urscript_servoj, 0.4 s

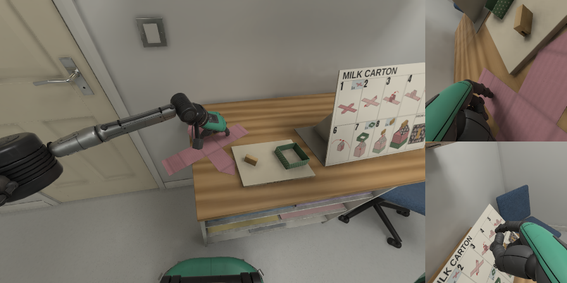R joints -4 67 60 134 51 -103 101, 399 -469 363, 73 13 -67, 19 -98 2, 0, tips 32 78 95, 29 110 121, 5 40 64, -10 38 59, -22 37 55. L joints 75 29 -80 91 63 -50 -19, 557 -20 14, 32 11 -94, -24 97 3, 72, tips 15 12 123, 15 -105 123, 6 -44 75, -10 -40 66, -21 -39 60. Torso joints 240. Base. Head -2 41. Camera 139 -3 450, 67 -2 -74, -3 -100 0
servoj([-0.0741, 1.1777, 1.0449, 2.3409, 0.8965, -1.7962, 1.7570]) # right
rq_move(255) # right
set_thumb([0.032, 0.078, 0.095]) # right
set_index([0.029, 0.110, 0.121]) # right
set_middle([0.005, 0.040, 0.064]) # right
set_ring([-0.010, 0.038, 0.059]) # right
set_little([-0.022, 0.037, 0.055]) # right
servoj([1.3090, 0.5013, -1.3965, 1.5882, 1.0954, -0.8746, -0.3391]) # left
rq_move(65) # left
set_thumb([0.015, 0.012, 0.123]) # left
set_index([0.015, -0.105, 0.123]) # left
set_middle([0.006, -0.044, 0.075]) # left
set_ring([-0.010, -0.040, 0.066]) # left
set_little([-0.021, -0.039, 0.060]) # left
set_torso([0.240])
set_base([0.000, 0.000, 0.0000])
set_head([-0.0302, 0.7094])

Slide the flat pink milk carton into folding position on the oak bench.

servoj([-0.0740, 1.1785, 1.0446, 2.3402, 0.8968, -1.7959, 1.7572]) # right
set_thumb([0.033, 0.078, 0.095]) # right
set_index([0.029, 0.110, 0.122]) # right
servoj([1.3122, 0.4903, -1.3855, 1.5366, 1.2415, -0.8666, -0.5655]) # left
rq_move(74) # left
set_thumb([0.016, 0.012, 0.122]) # left
set_index([0.017, -0.096, 0.126]) # left
set_middle([0.006, -0.043, 0.075]) # left
set_ring([-0.010, -0.041, 0.066]) # left
set_base([0.000, 0.000, -0.0002])
set_head([-0.0329, 0.7095])
